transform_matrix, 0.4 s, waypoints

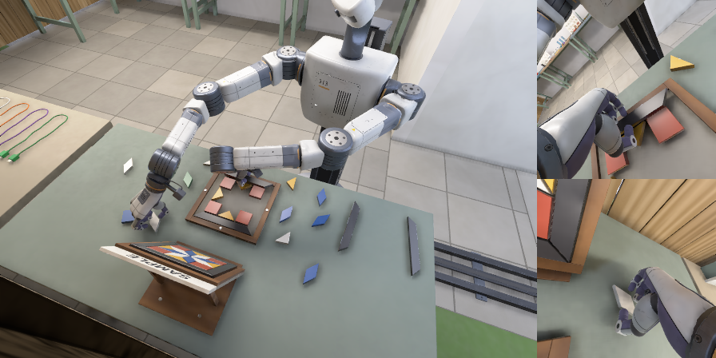R 785 -295 5, 0 0 -100, 96 -27 0, 22, tips 16 21 106, 17 73 107, 6 44 75, -10 40 66, -21 39 60. L 488 -141 26, 0 0 -100, 99 15 0, 10, tips 18 -29 107, 18 -63 109, 6 -45 63, -10 -42 56, -22 -42 51. Base. Camera 972 234 786, -54 -31 -78, -53 85 3
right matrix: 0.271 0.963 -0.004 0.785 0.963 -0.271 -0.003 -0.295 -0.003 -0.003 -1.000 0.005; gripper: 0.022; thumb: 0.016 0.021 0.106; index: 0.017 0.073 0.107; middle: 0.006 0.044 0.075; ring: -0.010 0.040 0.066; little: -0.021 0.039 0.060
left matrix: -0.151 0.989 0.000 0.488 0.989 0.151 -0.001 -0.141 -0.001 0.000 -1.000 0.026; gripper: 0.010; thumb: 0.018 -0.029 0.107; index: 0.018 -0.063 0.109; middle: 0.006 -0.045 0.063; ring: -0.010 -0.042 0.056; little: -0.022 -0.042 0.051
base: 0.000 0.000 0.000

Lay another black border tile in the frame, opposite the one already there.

right matrix: 0.270 0.963 -0.003 0.786 0.963 -0.270 -0.003 -0.294 -0.004 -0.003 -1.000 0.004; index: 0.017 0.074 0.107; ring: -0.010 0.040 0.067; little: -0.021 0.040 0.060
left matrix: -0.152 0.988 0.000 0.488 0.988 0.152 -0.001 -0.141 -0.001 0.000 -1.000 0.018; gripper: 0.000; thumb: 0.017 -0.034 0.104; index: 0.019 -0.056 0.105; ring: -0.010 -0.043 0.056; little: -0.021 -0.042 0.051
